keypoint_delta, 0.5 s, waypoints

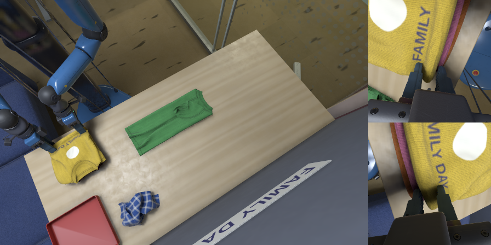R -613 931 162, 29 90 -33, 54 -43 -72, 26. L -492 931 251, 13 93 -35, -56 36 75, 26. Base. Camera 993, 0 96 29, 100 0 0

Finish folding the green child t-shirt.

R494477508492502509494507507 L498476506489503516490510514 B500500500
